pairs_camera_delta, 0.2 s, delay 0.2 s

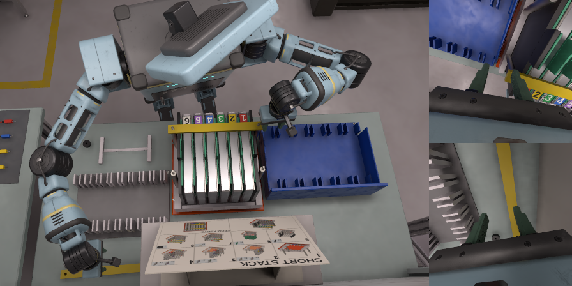R -383 400 1170, 0 36 93, 10 93 -36, 50. L 199 -58 1179, -1 37 93, -99 14 -7, 44. Base. Camera 2119, 1 -37 -93

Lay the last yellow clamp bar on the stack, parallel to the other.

R: position x=-10 y=+35 z=+5 rotation rx=-0.7 ry=+0.0 rz=+0.5 | L: position x=+0 y=+0 z=+0 rotation rx=+0.2 ry=+0.0 rz=+0.0 | base forward=+0 left=+0 turn_left=+0.0
